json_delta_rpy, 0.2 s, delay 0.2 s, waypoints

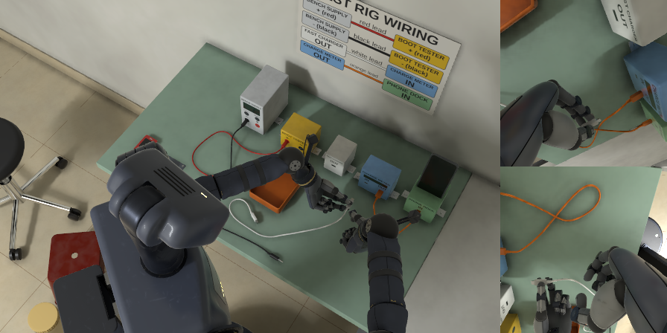R 527 115 148, -3 86 -51, -7 -51 -86, 11, tips 18 29 106, 17 66 107, 6 43 74, -10 41 66, -21 39 60. L 564 199 84, 66 -72 -21, 13 -17 98, 2, tips 15 -37 124, 23 -54 126, 6 -54 125, -10 -42 56, -22 -42 51. Base. Camera 72 -418 1569, 17 48 -86, 93 -38 -3

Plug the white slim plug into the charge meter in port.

{"right": {"position": {"x": -0.4, "y": 0.1, "z": 0.2}, "thumb": {"thumb_x": 0.3, "thumb_y": -0.6, "thumb_z": 0.4}, "index": {"index_x": -0.1, "index_y": 0.3, "index_z": -0.2}, "middle": {"middle_x": -0.3, "middle_y": 0.0, "middle_z": 0.4}, "ring": {"ring_x": 0.0, "ring_y": 0.0, "ring_z": -0.1}, "little": {"little_x": 0.5, "little_y": 0.1, "little_z": -0.6}}, "left": {"position": {"x": 12.1, "y": 8.3, "z": -8.9}, "grip": 0.00, "thumb": {"thumb_x": 2.2, "thumb_y": -13.6, "thumb_z": -4.5}, "index": {"index_x": -1.7, "index_y": 8.1, "index_z": -3.0}, "middle": {"middle_x": -0.2, "middle_y": 6.5, "middle_z": -3.0}, "ring": {"ring_x": -0.2, "ring_y": -0.3, "ring_z": -0.4}, "little": {"little_x": 0.7, "little_y": 0.8, "little_z": 0.8}}, "base": {"forward": -0.1, "left": 0.0, "turn_left": 0.0}}
